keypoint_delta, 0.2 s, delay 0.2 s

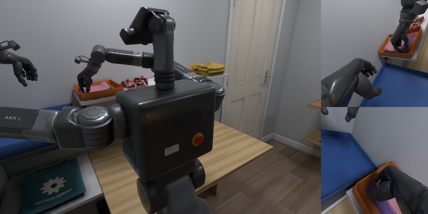R -410 239 916, -8 99 -7, -85 -3 52, 5, tips 15 32 125, 16 61 125, 6 44 74, -10 40 67, -22 39 60. L -586 141 780, 1 98 21, -6 21 -98, 42, tips 15 -18 124, 21 -75 126, 4 -76 125, -13 -77 121, -28 -78 110. Base. Camera 1493, -2 35 94, 100 5 0

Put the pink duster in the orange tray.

R500504500504500496496500501t500500500i500500501m501500500r500500500l500500500 L500500500500501496500499505t500500500i500500500m500500500r500500500l500500500 B500500500
